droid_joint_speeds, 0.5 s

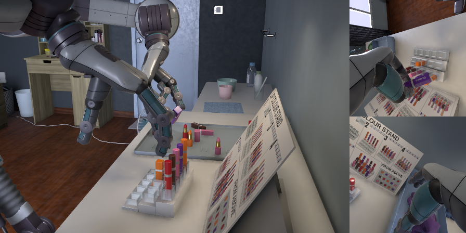R joints 106 76 -85 136 -127 72 -114, 581 -280 253, 0 0 -100, 100 0 0, 119, tips 21 -14 152, 30 130 154, 6 130 155. L joints 101 52 -84 129 75 -57 -64, 593 50 216, 66 -8 -74, 51 77 37, 3, tips 20 -40 153, 24 -73 155, 9 -56 79. Torso joints 474. Base. Camera 793 -796 462, -22 93 -30, 97 23 0

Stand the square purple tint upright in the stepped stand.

[0.00, 0.00, 0.00, 0.00, 0.00, 0.00, 0.00, 0.00, 0.000, 0.000, 0.000, 0.000, 0.000, 0.000, 0.000, 0.000, 0.000, -0.56, -0.33, 0.05, 0.20, -1.66, -0.14, 1.10, 1.00, 0.000, 0.000, 0.000, 0.000, 0.000, 0.000, 0.000, 0.000, 0.000, 0.000, 0.000, 0.000, 0.000]
